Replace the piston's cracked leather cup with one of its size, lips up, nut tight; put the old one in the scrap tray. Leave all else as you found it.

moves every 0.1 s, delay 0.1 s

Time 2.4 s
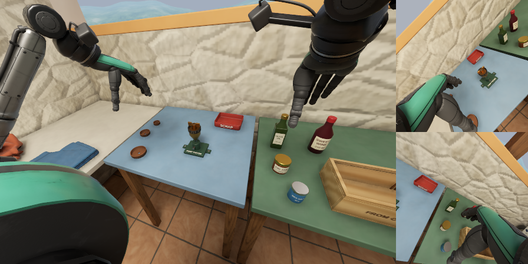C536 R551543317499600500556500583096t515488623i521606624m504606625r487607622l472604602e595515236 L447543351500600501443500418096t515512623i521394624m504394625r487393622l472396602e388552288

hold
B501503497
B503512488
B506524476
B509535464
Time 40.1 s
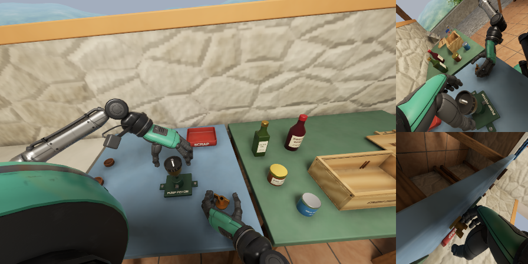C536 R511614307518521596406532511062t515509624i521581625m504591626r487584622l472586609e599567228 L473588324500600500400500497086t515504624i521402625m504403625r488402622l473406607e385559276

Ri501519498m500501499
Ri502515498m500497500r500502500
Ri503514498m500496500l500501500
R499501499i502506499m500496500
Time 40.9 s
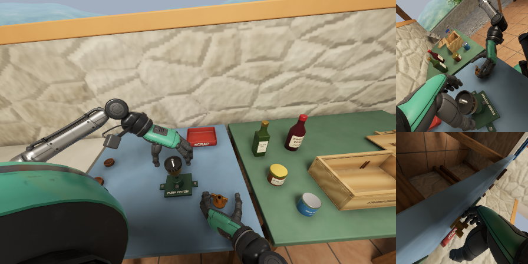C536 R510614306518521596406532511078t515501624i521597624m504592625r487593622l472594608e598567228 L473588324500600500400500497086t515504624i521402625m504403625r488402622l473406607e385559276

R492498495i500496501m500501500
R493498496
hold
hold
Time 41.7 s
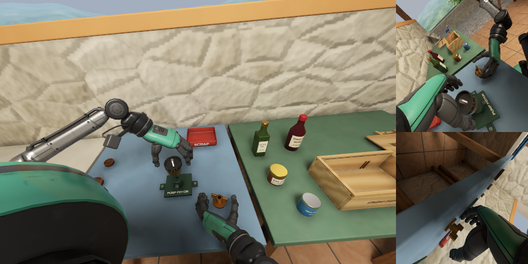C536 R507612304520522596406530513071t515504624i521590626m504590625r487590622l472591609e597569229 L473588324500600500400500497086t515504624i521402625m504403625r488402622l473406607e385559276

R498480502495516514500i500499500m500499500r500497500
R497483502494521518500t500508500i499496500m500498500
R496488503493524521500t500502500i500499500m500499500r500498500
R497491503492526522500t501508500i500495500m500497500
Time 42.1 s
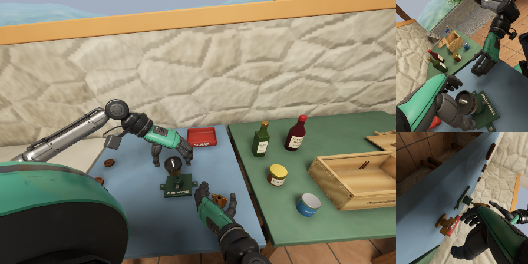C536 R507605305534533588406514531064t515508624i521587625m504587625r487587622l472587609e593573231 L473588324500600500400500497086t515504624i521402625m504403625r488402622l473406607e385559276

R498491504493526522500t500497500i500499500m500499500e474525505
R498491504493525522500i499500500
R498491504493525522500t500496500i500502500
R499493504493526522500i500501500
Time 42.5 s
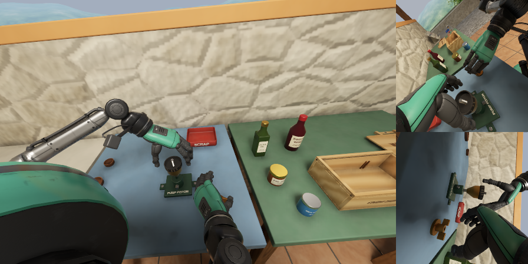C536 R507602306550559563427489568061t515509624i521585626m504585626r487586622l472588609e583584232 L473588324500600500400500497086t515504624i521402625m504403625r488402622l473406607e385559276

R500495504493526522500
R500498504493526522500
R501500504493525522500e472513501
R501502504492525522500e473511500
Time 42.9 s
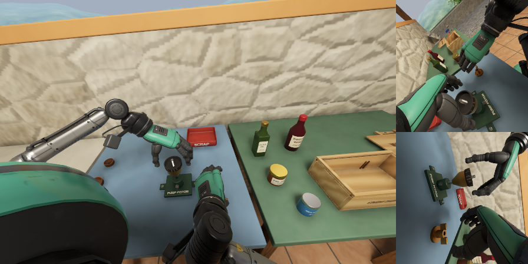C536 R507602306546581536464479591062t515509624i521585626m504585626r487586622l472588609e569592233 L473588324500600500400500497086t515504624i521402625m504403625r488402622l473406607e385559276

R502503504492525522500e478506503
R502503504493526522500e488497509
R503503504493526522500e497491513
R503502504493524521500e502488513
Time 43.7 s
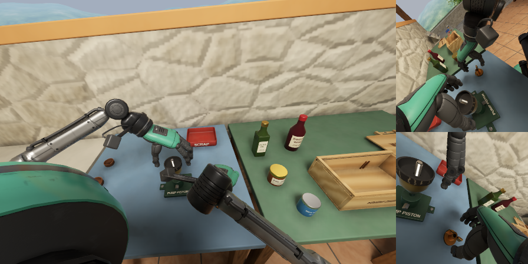C536 R507605308504600502535497594062t515509624i521585626m504585626r487586622l472588609e562590239 L473588324500600500400500497086t515504624i521402625m504403625r488402622l473406607e385559276

R500500500
hold
hold
R500505501t500503500i500498500m500497500r500497500l500497500e504498500
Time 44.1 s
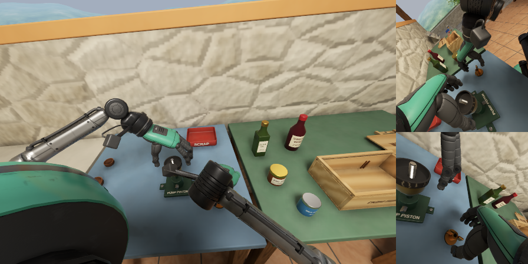C536 R507605308500600500539500592062t515509624i521585626m504585626r487586622l472588609e563589240 L473588324500600500400500497086t515504624i521402625m504403625r488402622l473406607e385559276

R500511502t500509500i500492500m500491500r500492500l500491500e506496500
R500515502500501501500t500512500i500488500m500488500r500488500l500487500e508496500
R501516501t500511500i500488500m500488500r500488500l500489500e506498499
R501515500t500502500i500499500m500499500r500494500l500496500
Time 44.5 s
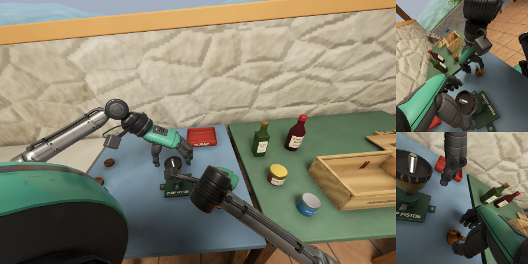C536 R507609308500600500540500592047t515516624i521578626m504578626r487579622l472579609e565588240 L473588324500600500400500497086t515504624i521402625m504403625r488402622l473406607e385559276

R500513500t500507499i500497499m500498499r500496500l500498500
R500508500t500502500i500497500m500498500
Ri500496500m500497500
Rt500507498i500494499m500496499
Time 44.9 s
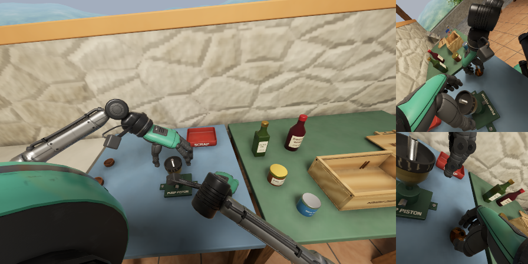C536 R507615308500600500540500592034t515523624i521571625m504572625r487571622l472573609e566589239 L473588324500600500400500497086t515504624i521402625m504403625r488402622l473406607e385559276

Rt500501500i500499500m500499500
Rt500501500i500498500m500497500r500497500l500497500
Rt500501501i500497501m500496501r500495500l500495500
Rm500495500r500494500l500495500
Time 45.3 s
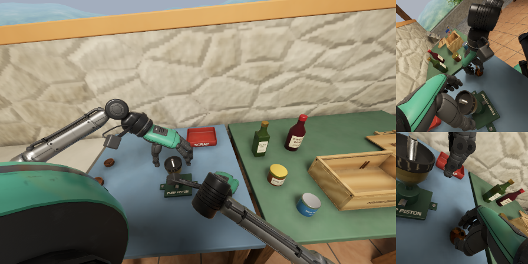C536 R507615308500600500540500592029t515525624i521569625m504569625r487569622l472572609e566589239 L473588324500600500400500497086t515504624i521402625m504403625r488402622l473406607e385559276

Rt500503500i500495500m500495500r500494500l501495500
Rt500504500i500494500m500494500r500494500l501495500
Ri500494500m500495500r500494500l500495500
Rt500504500i500494500m500495500r500494500l500495500
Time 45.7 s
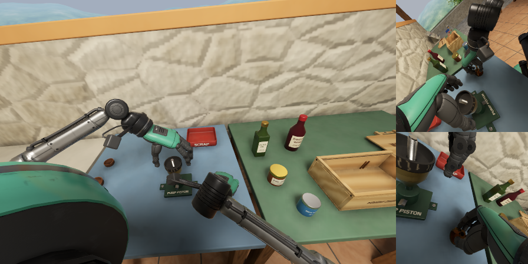C536 R507615308500600500540500592019t515529624i521562626m504563626r487562622l473565609e566589239 L473588324500600500400500497086t515504624i521402625m504403625r488402622l473406607e385559276

Rt500499500i500494500m500495500r500494500l500495500
R500500500i500494500m500497500r500494500l500495500
Ri500494500m500500499r500494500l500495500
Rt500503499i500497499m500498499l500494500
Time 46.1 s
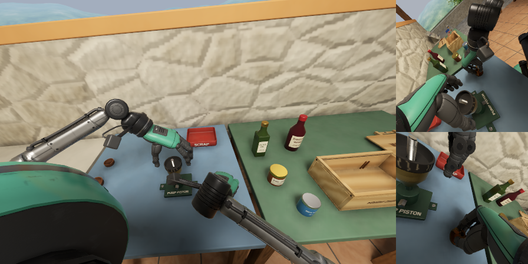C536 R507615308500600500540500592014t515528624i521557626m504559626r487555622l472560609e566589239 L473588324500600500400500497086t515504624i521402625m504403625r488402622l473406607e385559276

Rt500510498i500497498m500497499l500494500
Rt501513497i500496498m500496499
Rt500510498i500497499
Rt500510498i500496499r500499499
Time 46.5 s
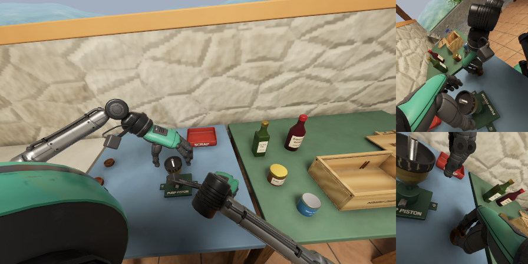C536 R507615308500600500540500592011t516530624i521554625m504558625r487552622l472553609e566589239 L473588324500600500400500497086t515504624i521402625m504403625r488402622l473406607e385559276

Rt500511497i499495498m501495498
hold
Rt500513497i499494498m501494498r501498499l500499500
hold
L500500500
R500497500 L500503500
R500494500 L500506501
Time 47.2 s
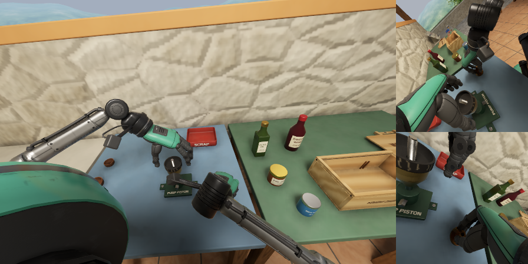C536 R507615308500600500540500592010t516531625i521554625m504558626r488551621l472552609e566589239 L473588324500600500400500497086t515504624i521402625m504403625r488402622l473406607e385559276

R500488500
R500483500e503490509 L499501500
R499477499500499500500e507482514
R499473499500496499500t500514496m500492497r500499500e511477515
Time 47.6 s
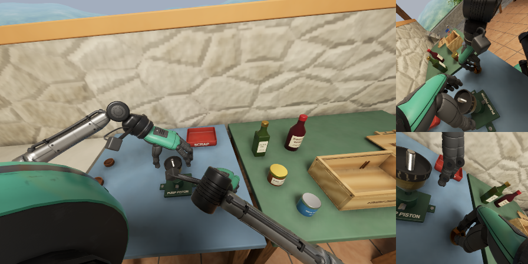C536 R507609308500600500540500592010t516531625i521554625m504559626r488552621l472552609e566587240 L473589324500600500400500497086t515504624i521402625m504403625r488402622l473406607e385559275

R499470498500486500500t500516494i500493497e518475511
R498470497500475500500t500518494i500492497m500491496e523479504
R498470496500469500500t500517494r500498499
R498469496500466500500r500497499
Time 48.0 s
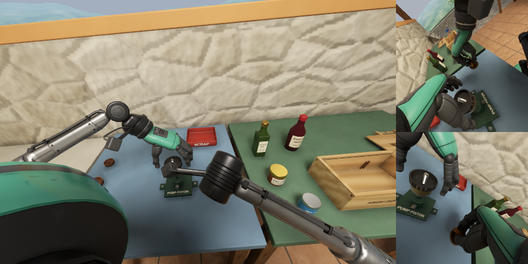C536 R506597307500600500515500599009t516532624i521553625m504558626r488552622l472552609e573577245 L473589324500600500400500497086t515504624i521402625m504403625r488402622l473406607e385559275

R498469496499466500500
R497469496500466500500
R497470497500466501500
R498471497500466501500
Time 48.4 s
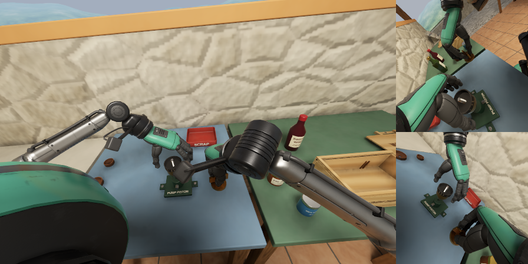C536 R505584306501600500465500594009t516532624i522553625m504558626r487551622l472552609e580572244 L473589324500600500400500497086t515504624i521402625m504403625r488402622l473406607e385559275

R498472497500469500500
R498475497500472500500
R498481497500479500500
R499488498500486500500
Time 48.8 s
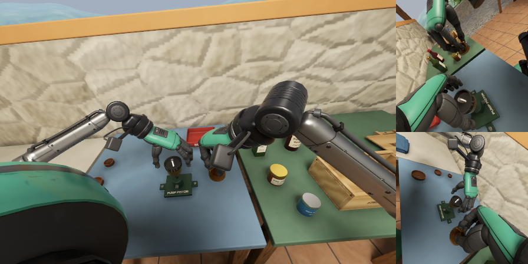C536 R504573305500600500428500570009t516532624i522553625m504558626r487551622l472552609e582566246 L473589324500600500400500497086t515504624i521402625m504403625r488402622l473406607e385559275

R500494499
hold
Rt498517495m501490495
hold
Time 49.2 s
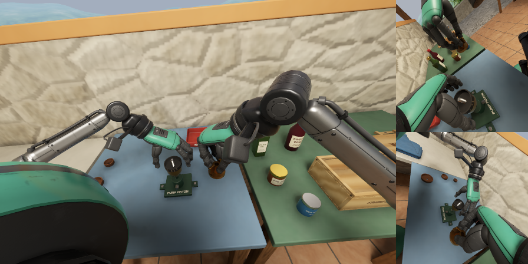C536 R504571304500600500423500563009t516532624i522553625m504558626r487551622l472552609e581565247 L473589324500600500400500497086t515504624i521402625m504403625r488402622l473406607e385559275

Lt500498500i500503500m500503500r500503500l500504502
Lt500492500i500508500m500509500r500508500l500510502
Lt500488500i500512500m500512500r500512500l500512502
Lt500489500i500512500m500512500r500512500l500511500
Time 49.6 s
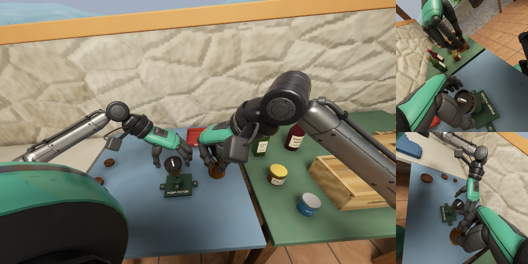C536 R504571304500600500423500564009t516531625i522553625m504558626r487551622l472552609e581565247 L473589324500600500400500497076t515499625i521408625m504408625r488407622l473413609e385559275

Lt500489500i500512500m500512500r500512500l500504500
Lt500490500i500511500m500511500r500511500l500504500
R500499500500499500500 Lt500491500i500505500m500505500r500505500
Lt500499500i500501500m500500499r500505500l500503500
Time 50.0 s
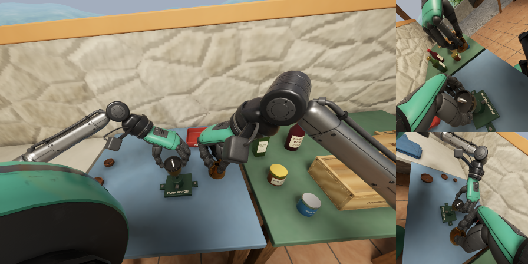C536 R504571304500600500423500564009t516531625i522553625m504558626r487551622l472552609e581565247 L473589324500600500400500497053t515489625i521420626m504420625r488420622l473420609e385559275

Lt500494499i500502499m500501499
Lt501489498i500506499m500503499
Ri499494498 Lt501487498i500507499
Lt501486498i500509499m500506499r500501500l500501500
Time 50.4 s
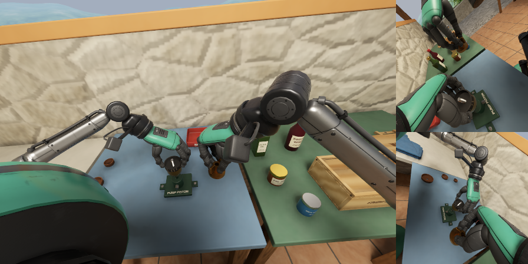C536 R504571304500600500422500563009t516531625i522553625m504558626r487551622l472552609e581565247 L473589324500600500400500497051t515487624i521421625m504420625r488425622l473423609e385559275

Li500510499m500507499r500503500l500503500
L500496500t500487499
L500492500l500503500
L500487499
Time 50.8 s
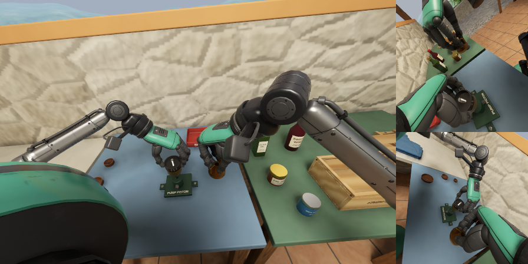C536 R504571304500600500422500563009t516531625i521553626m504558626r487551622l472552609e581565247 L473588324500600500400500497049t515486624i521422625m504422625r488428622l473425609e385559275

L501483499
L500481500
L500481501
L502482505500499500500
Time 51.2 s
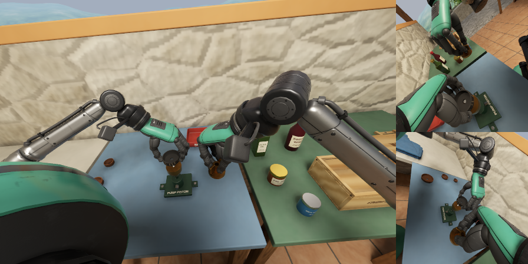C536 R504571304500600500422500563009t516531625i521553626m504558626r487551622l472552609e581565247 L473581324500600500400500497048t515486624i521423625m504422625r488428622l473427609e385558277

L505485512500498500500
L510494526500496500500
L515505539500494500500
L517514546500493500500
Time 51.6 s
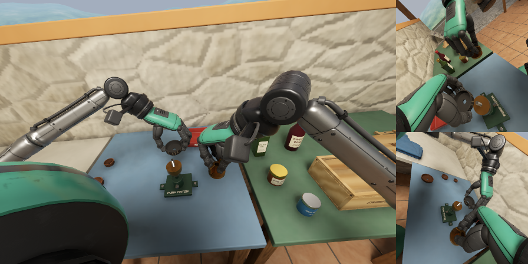C536 R504571304500600500422500563009t516531625i521553626m504558626r487551622l472552609e581565247 L475577330500600500400500494048t515486624i521423625m504422625r488428622l473427609e387554284

L517521546500492500500
L517524545501492500500
L517525545501492499500t501486498i499508499
Rt498517494m501489495 L517525545501493499500
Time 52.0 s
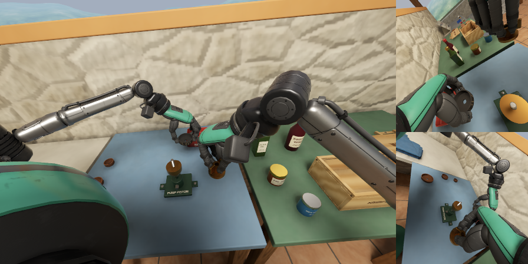C536 R504571304500600500422500563009t516531625i521553626m504558626r487551622l472552609e581565247 L484586352499600499402499482048t515486624i521423625m504422625r488428622l473427609e393543296

L517525545501493500500e528475530
Re501498500 L517525546501492500500e534478529
L517526545501492499500e538481528
L515522542502493499500e539483525
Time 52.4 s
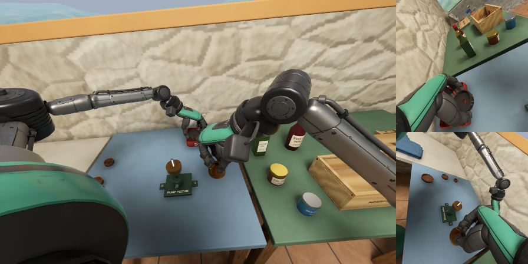C536 R504571304500600500422500563009t516531624i521553625m504558626r487551622l472552609e581565247 L491597371500600499404499471048t515486624i521423625m504422625r488428622l473427609e405531309

L512520537501494500500e535494521
L510515528501495500500e528499515
L507511517e520499509
L503505509
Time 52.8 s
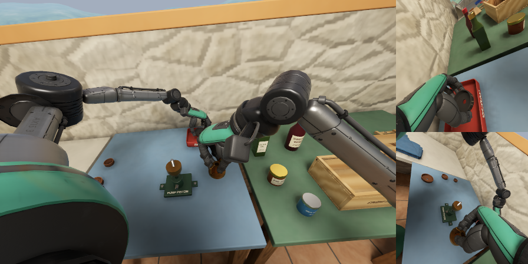C536 R504571304500600500422500563009t516531624i521553625m504558626r487551622l472552609e581565246 L496604385500600499407500464048t515486624i521423625m504422625r488428622l473427609e420527318

L500501502501499500500
hold
hold
L500504503
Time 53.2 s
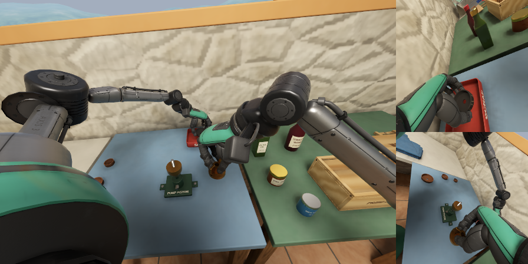C536 R504572305500600500422500563009t516531624i521553625m504558626r487551622l472552609e582565247 L497605386500600500407500463048t515486624i521423625m504422625r488428622l473427609e423527320

L499510505
L499517503
L499520501
L500519500
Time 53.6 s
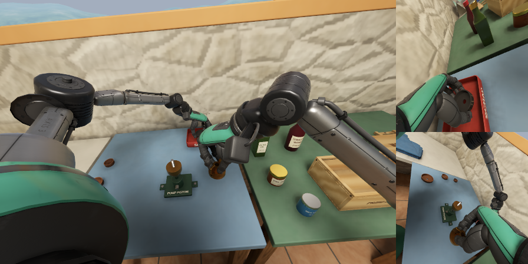C536 R504572304500600500422500563009t516531624i521553625m504558626r487551622l472552609e582565246 L497611387500600500407500463048t515486624i521423625m504422625r488428622l473427609e425529320

L500516500
L500512499
L500508500
Rt497518494i499495498m500489494 L500503500
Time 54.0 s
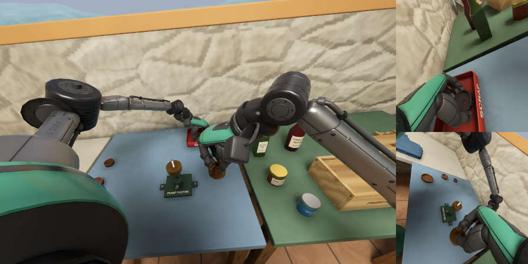C536 R504572304500600500422500563009t516531624i521553625m504558626r487551622l472552609e582565247 L497617387500600500407500463048t515486624i521423625m504422625r488428622l473427609e426533321

hold
hold
hold
L500500500
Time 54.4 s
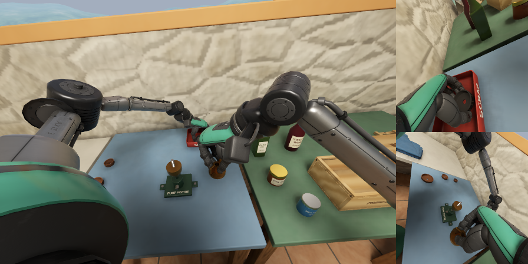C536 R504572304500600500422500563009t515531624i520553625m503557625r487551622l472552609e582565247 L497618388500600500407500463048t515486624i521423625m504422625r488428622l473427609e427533322

Lt501490499i500506500m500504500
L500499500t500497500i500502500m500501500
L500498499t500501500i500499500m500499500r500499500l500499500
Lt500501500r500498500l500498500
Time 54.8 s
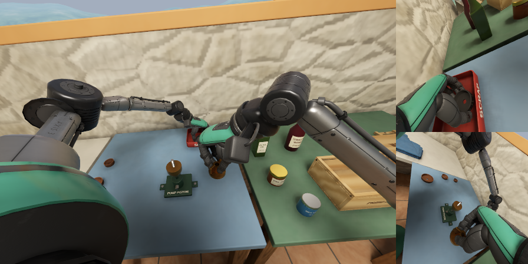C536 R504572304500600500422500563009t515531624i520553625m503557625r487551622l472552609e582565247 L497618388500600500407500463050t515487624i521422626m504422625r488428622l473427609e427533322

L500497500t500501500i500498500m500498500r500497500l500497500
L500494500t500502500i500498500m500498500r500497500l500497500
L500490500t500505500i500494500m500494500r500493500l500493500
L500485499t500510500i500489500m500489500r500485500l500483499
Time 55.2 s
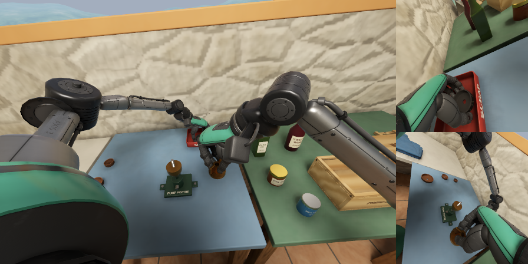C536 R504572304500600500422500563009t515531624i520553625m503557625r487551622l472552609e582565246 L497616388500600500407500463055t515489624i521419625m504419625r488425622l472423609e426532321

L499482499t500514500i500485500m500485500r500480500l500480497
L497478498i500488500m500488500r500483500l500485496
L493477496500501500500
Re500500501 L478483487500503500500e476492487
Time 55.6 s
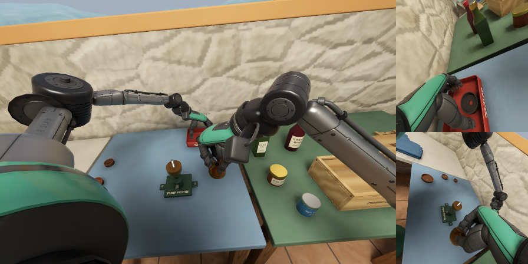C536 R504572304500600500422500563009t515531624i520553625m503557625r487551622l472552609e582565246 L496608387500600500407500463084t515503624i521404626m504404625r488404622l472403606e424529320

L462490478500504500500
L453495473499504500500
Rt497517494i500495498r500499500 L451496472499504500500
L451497472499505500500
